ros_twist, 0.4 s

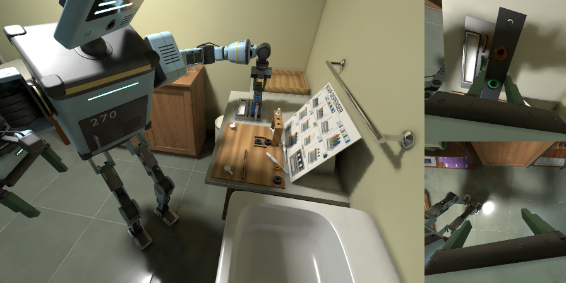R 363 -273 296, 10 12 -99, 75 -66 -1, 110. L 252 759 141, 0 1 -100, 84 55 1, 41. Base. Camera 823 -210 657, -54 54 -64, 72 70 -1

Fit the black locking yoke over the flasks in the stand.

right_twist: {linear: {x: 0.000, y: 0.000, z: 0.000}, angular: {x: 0.00, y: 0.00, z: 0.00}}
right_gripper: {position: 0.110}
left_twist: {linear: {x: 0.000, y: 0.000, z: -0.023}, angular: {x: 0.00, y: 0.00, z: 0.00}}
left_gripper: {position: 0.035}
cmd_vel: {linear: {x: 0.000, y: 0.000}, angular: {z: 0.000}}
